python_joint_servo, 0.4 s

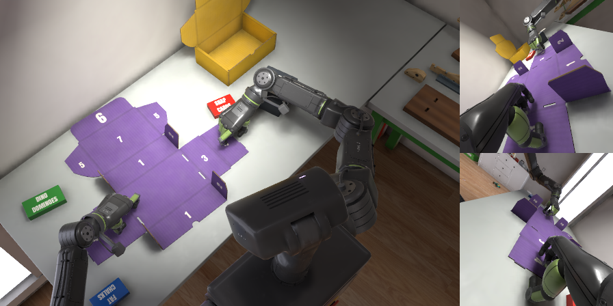R joints 52 54 -53 74 119 -78 -83, 479 -268 4, 1 24 -97, 0 97 24, 29, tips 16 17 107, 16 78 108, 6 43 75, -10 40 66, -22 39 59. L joints 46 47 -53 99 91 -53 -38, 478 117 6, 8 -23 -97, -32 92 -24, 27, tips 16 -18 106, 16 -77 108, 6 -43 74, -10 -40 66, -21 -39 60. Torso joints 281. Base. Camera -112 264 1234, 39 -35 -85, -66 -75 0
right.servo_j([0.905, 0.937, -0.930, 1.288, 2.072, -1.366, -1.451])
right.gripper.move(0.029)
right.move_thumb(0.016, 0.017, 0.107)
right.move_index(0.016, 0.078, 0.108)
right.move_middle(0.006, 0.043, 0.075)
right.move_ring(-0.010, 0.040, 0.066)
right.move_little(-0.022, 0.039, 0.059)
left.servo_j([0.804, 0.823, -0.928, 1.730, 1.591, -0.917, -0.665])
left.gripper.move(0.027)
left.move_thumb(0.016, -0.018, 0.106)
left.move_index(0.016, -0.077, 0.108)
left.move_middle(0.006, -0.043, 0.074)
left.move_ring(-0.010, -0.040, 0.066)
left.move_little(-0.021, -0.039, 0.060)
torso.move(0.281)
base.move(0.000, 0.000, 0.000)

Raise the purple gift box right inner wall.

right.servo_j([0.901, 0.935, -0.930, 1.300, 2.070, -1.356, -1.441])
right.move_thumb(0.016, 0.016, 0.107)
right.move_little(-0.021, 0.039, 0.059)
left.servo_j([0.789, 0.817, -0.930, 1.716, 1.600, -0.907, -0.688])
left.gripper.move(0.030)
left.move_thumb(0.016, -0.015, 0.107)
left.move_ring(-0.010, -0.040, 0.067)
left.move_little(-0.021, -0.039, 0.059)
